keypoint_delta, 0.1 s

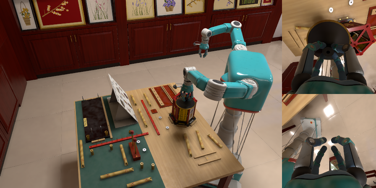R 559 845 1731, 0 100 0, 86 0 51, 21, tips 0 -17 123, 17 0 123, 0 17 123, -17 0 123. L 302 878 1130, 0 100 1, -77 0 63, 22, tips 0 16 123, 19 0 123, 0 -19 123, -16 0 123. Base. Camera 1178, -1 59 80, 100 2 0

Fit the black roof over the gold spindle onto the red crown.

R500500500497500497504500502t500500500i500500499m500500500r500500500 L542495539515501494485500506t500485493i479500490m500521489r519500490 B500500500
